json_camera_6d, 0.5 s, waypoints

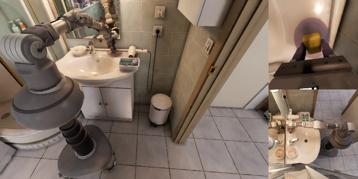R -201 -386 1210, 24 61 76, 0 -78 63, 54. Camera 583, 0 -73 -69
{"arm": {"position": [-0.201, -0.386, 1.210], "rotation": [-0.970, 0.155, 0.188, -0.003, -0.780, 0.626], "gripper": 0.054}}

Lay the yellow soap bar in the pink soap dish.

{"arm": {"position": [-0.202, -0.380, 1.217], "rotation": [-0.970, 0.155, 0.187, -0.004, -0.780, 0.626], "gripper": 0.069}}
